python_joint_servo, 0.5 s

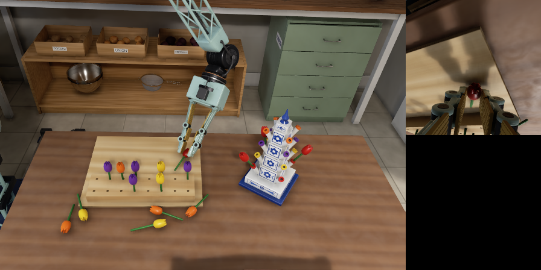R joints -4 72 75 -39 68 151, 832 -142 41, -36 -61 -71, 86 -51 0, 23. Torso joints 268. Base. Camera 792 -1002 870, 8 74 -66, 100 -6 5
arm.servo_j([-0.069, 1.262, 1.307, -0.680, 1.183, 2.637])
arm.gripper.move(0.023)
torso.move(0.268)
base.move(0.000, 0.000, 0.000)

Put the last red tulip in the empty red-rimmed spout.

arm.servo_j([0.026, 1.136, 1.276, -0.479, 1.197, 2.542])
arm.gripper.move(0.017)
